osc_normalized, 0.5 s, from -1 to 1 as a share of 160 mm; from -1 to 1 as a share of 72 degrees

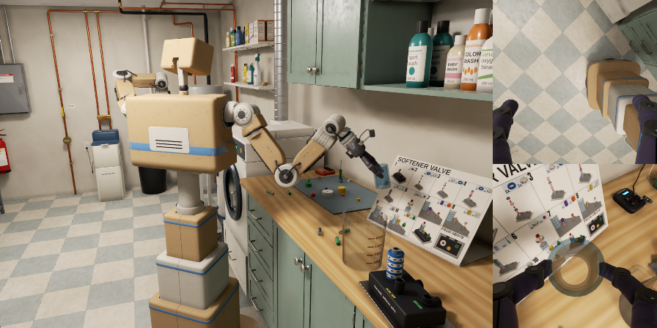R 24 -798 259, 4 -71 -71, -100 -5 0, 48, tips 0 -32 146, 0 32 146. L 365 366 276, 0 0 -100, 0 -100 0, 126, tips 0 75 146, 0 -74 147. Base. Camera -1332 -868 642, 89 39 -26, 39 -92 -2

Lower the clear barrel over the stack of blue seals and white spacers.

[-0.003, 0.000, 0.000, 0.000, 0.000, 0.000, 0.47, 0.000, 0.000, 0.000, 0.000, 0.000, 0.000, -0.003, 0.000, 0.001, 0.000, 0.000, 0.000, -1.00, 0.000, 0.000, 0.000, 0.000, 0.000, 0.000, -0.226, -0.263, -0.196]
